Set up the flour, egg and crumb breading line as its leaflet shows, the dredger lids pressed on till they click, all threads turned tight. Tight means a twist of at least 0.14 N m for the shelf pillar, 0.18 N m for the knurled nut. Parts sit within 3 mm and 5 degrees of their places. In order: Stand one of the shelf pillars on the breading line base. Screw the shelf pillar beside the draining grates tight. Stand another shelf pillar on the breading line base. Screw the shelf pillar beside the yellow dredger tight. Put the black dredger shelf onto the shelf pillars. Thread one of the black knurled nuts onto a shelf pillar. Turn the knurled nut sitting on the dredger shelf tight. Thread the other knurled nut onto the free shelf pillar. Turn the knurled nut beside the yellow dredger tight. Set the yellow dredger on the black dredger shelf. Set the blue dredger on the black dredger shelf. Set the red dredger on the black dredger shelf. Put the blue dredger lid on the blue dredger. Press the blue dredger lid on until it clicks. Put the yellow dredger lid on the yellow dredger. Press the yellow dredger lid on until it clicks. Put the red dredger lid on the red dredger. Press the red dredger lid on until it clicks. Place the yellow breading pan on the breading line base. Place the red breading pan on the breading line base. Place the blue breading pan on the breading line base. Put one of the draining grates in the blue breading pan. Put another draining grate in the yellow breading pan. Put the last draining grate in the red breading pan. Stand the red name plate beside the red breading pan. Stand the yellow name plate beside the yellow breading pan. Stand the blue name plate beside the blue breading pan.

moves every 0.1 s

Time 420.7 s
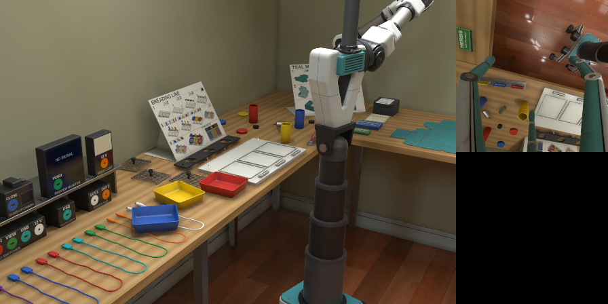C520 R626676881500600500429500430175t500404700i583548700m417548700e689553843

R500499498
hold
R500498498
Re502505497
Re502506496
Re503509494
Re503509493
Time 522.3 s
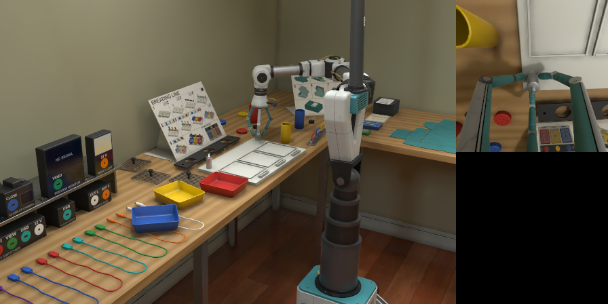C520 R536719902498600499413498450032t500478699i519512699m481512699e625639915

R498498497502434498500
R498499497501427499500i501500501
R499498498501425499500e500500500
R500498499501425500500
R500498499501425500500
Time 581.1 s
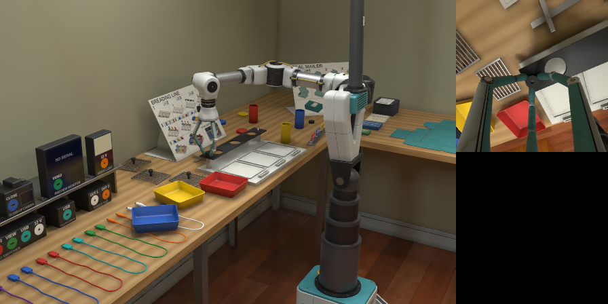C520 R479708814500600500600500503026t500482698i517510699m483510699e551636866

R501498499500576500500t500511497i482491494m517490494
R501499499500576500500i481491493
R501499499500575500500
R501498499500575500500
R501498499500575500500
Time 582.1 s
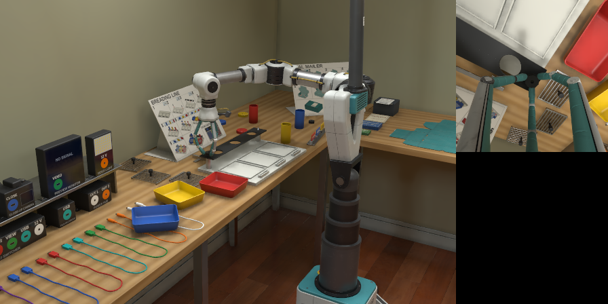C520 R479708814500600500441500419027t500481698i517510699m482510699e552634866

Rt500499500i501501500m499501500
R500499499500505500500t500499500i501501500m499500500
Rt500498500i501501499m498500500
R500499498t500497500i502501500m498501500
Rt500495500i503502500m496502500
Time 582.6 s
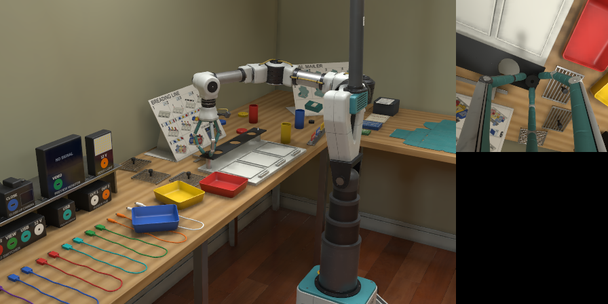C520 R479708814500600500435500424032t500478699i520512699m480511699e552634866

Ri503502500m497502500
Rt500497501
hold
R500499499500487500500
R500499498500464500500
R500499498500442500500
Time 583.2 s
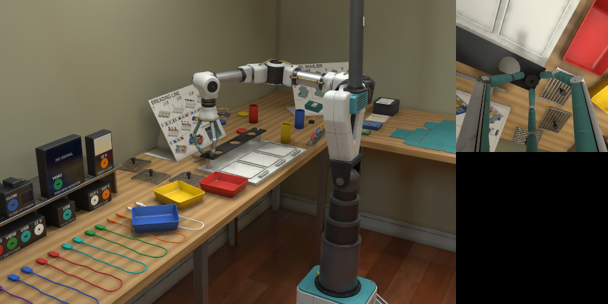C520 R479708814500600500445500416040t500474700i523513699m477513699e552634866

R500499498500430500500t500499500
R500499499501426501500
R500499499501425501500
R501499499500425500500
R501499498500425500500
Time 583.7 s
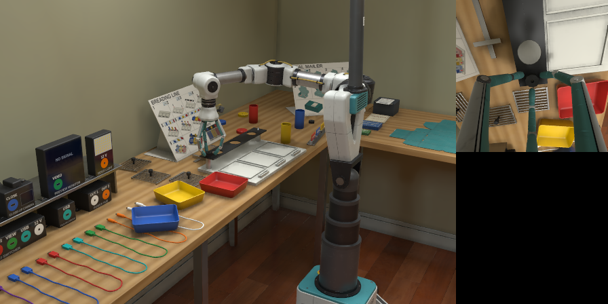C520 R479708814500600500545500411041t500473700i523513699m477513699e552635866

R500499498500425500500
R500499499501424500500
R501499499501424500500
R501499499501424500500
R501499498500425500500
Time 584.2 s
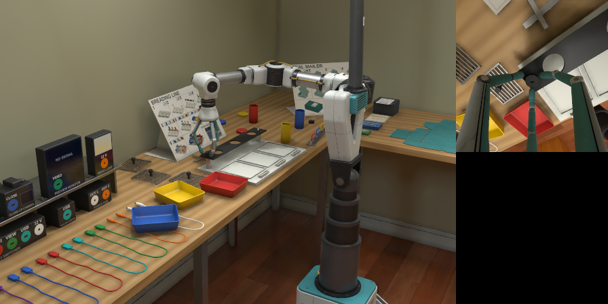C520 R479708814500600500600500498041t500473700i523513699m477513699e551636866

R500499499500425500500
R500499498500425500500
R500499499500424500500
R501499498500424500500
R501499499500425500500
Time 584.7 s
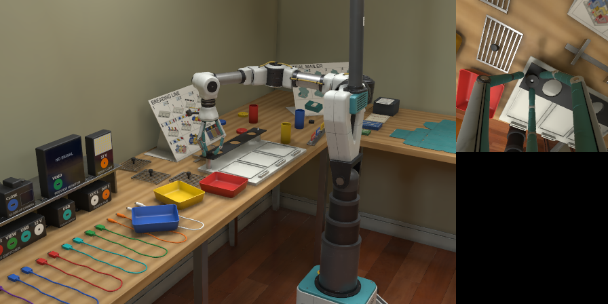C520 R479708814500600500548500588041t500473700i523513699m477513699e551637866

R501499499500425500500
R500499499500425500500
R500499499500424500500
R500499499500425500500
R501499499500425500500
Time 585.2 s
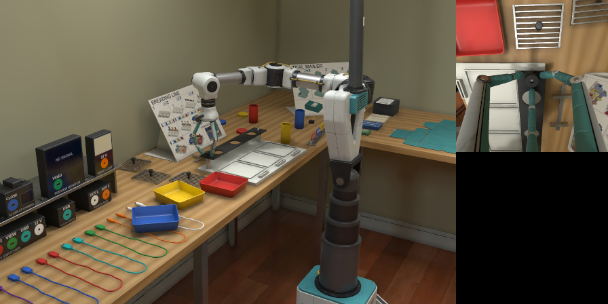C520 R479708814500600500444500583041t500473700i523513699m477513699e551637866

R501499499500425500500
R501499498500424500500t500505500i496497500m504498500
R500499498500424500500
R500499498500437500500t500505500i496498500m504498500
R500499499500461500500t500501500i499500500m501500500
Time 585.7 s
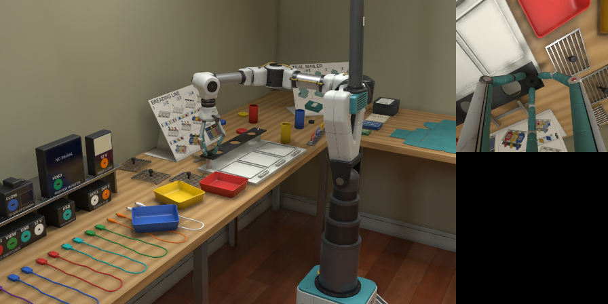C520 R479708814500600500400500492032t500478700i519511699m481511699e551638866

Rt500508497i490495497m509494497
Rt500517495i480488493m520488493
Rt500523492i473484488m527484489
Rt500521493m525486490
R501499498500504501500t500519494i477485490m522488491
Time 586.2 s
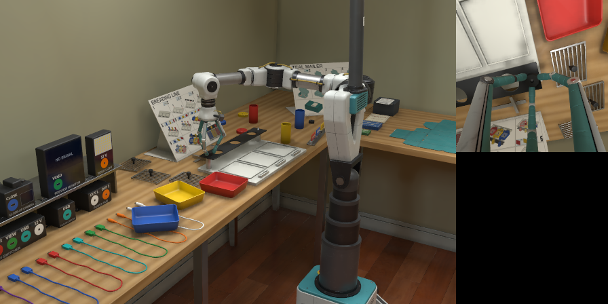C520 R479708814500600500403500477025t500481698i516510699m484509698e551638866

R501499498500524501500t500517494i478486491m521488492
R501499498500547500500i479486491m520489492
R501499499500565500500t500516495i479487492
R501499499500573500500i479486491m520488492
R501499499500575500500
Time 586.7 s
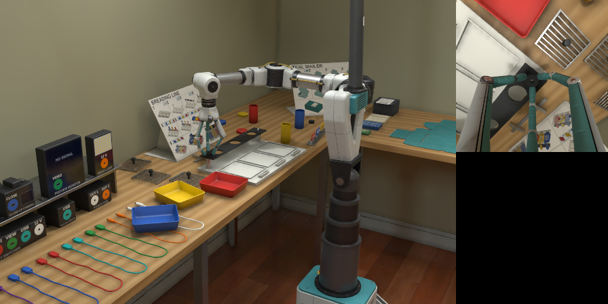C520 R479708814499600500413500549025t500481698i517510699m485510698e552638866

R501499499500576500500
R501499498500576500500
R501499498500575500500e500496499
R501499498500575500500
R501499498500575500500
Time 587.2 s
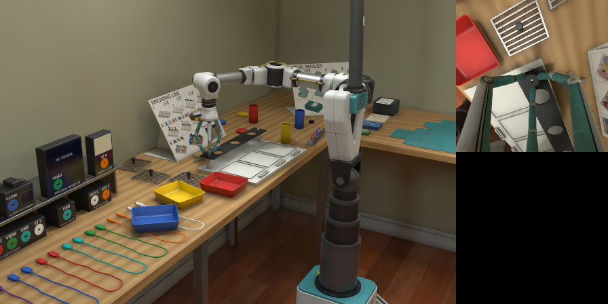C520 R479708814500600500491500600025t500481698i517510699m485510698e552636866

R501499498500576500500i477487491m518487492
R501499499500576500500
R501499499500576500500
R501499498500575500500
R501499498500575500500
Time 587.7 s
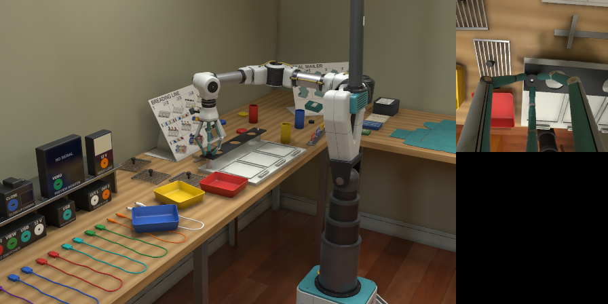C520 R479708814500600500584500554025t500481698i517510699m485509698e552636866

R501499498500576500500
R501499498500576500500
R501499498500576500500
R500499498500575500500
R500499498500575500500
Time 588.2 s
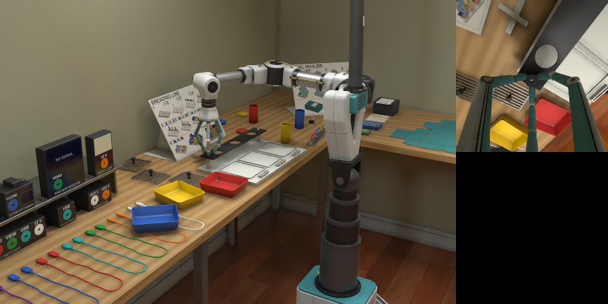C520 R479708813500600500587500450025t500480698i517509699m485509698e552635866

R500499498500575500500
R500499499500576500500
R500499499500576500500
R501499499500576500500
R501499499500576500500
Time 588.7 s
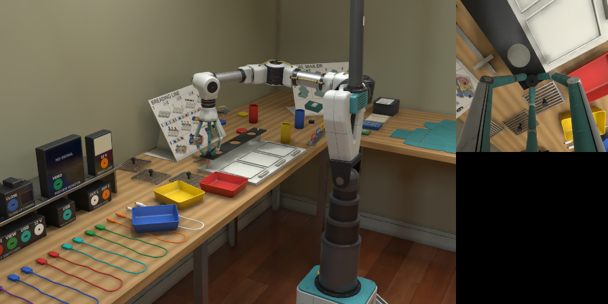C520 R479708814500600500485500401025t500480698i517510699m484509698e552634866

R501499499500571500500t500513497i483490494m514491495
R501499499500551500500t500504499i494496498m505497498
R501499498500528500500t500499500i501500500m500501500
Rt500499500m499500500
R500499498t500498500i502501500m499500500
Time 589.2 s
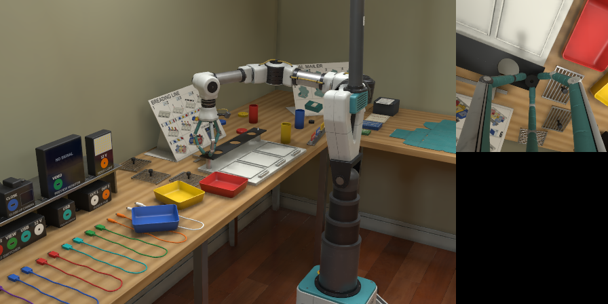C520 R479708814500600500434500425029t500479699i518511699m482511699e552634866

Rt500498500i502501500m499500500
Rt500497500i503502500m497501500
Rm498501500
Ri502501500m497502500
Rt500499500i502501500m498501500
R501499499500496500500t500498500m498501500
R501499499500476500500
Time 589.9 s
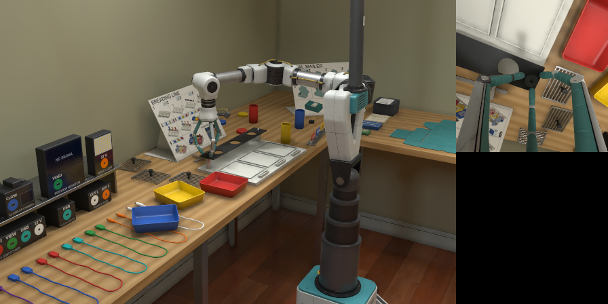C520 R479708813500600500436500423039t500474699i523513699m478513699e552634866

R501499499500453500500m499501501
R501499499500435500500
R501499499500427500500
R501499499500425500500
R501499499501424501500
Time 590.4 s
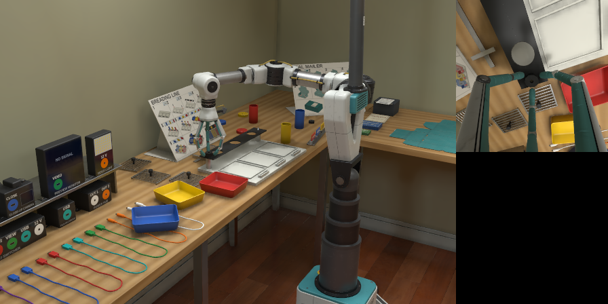C520 R479708814500600500524500403040t500473699i523513699m477514700e552635866

R501499499501425501500
R501499499501425500500
R500499499500425500500
R500500498500424500500
R500500498500424500500
